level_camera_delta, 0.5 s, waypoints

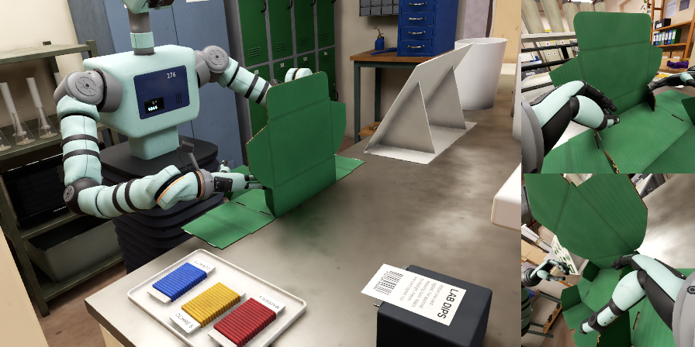R -66 362 875, 35 9 93, 90 25 -37, 81, tips 13 -18 99, 18 97 100, 6 101 99. L 65 332 1023, -43 73 -53, -59 22 78, 6, tips 13 -30 105, 18 -49 106, 3 -48 105. Base. Camera 456, -4 39 92, 100 9 0

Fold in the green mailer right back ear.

R491512502495490492500t500490492i500510492m485516484 L496494541490478536501t500499500i499499500m500500500 B500500500
